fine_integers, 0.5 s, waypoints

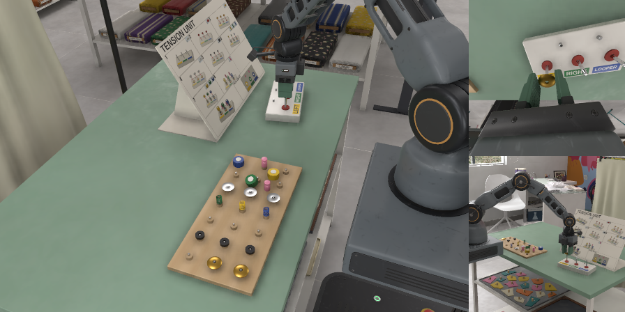R 457 -341 88, 0 0 -100, 21 -98 0, 28. Base. Camera 153 664 701, 33 -70 -63, -92 -40 -4
45719,-34096,8783,-31216,-3381,-30,2845,0,0,0

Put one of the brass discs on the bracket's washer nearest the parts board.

45724,-34089,7979,-31227,-3377,-43,2320,8,0,1
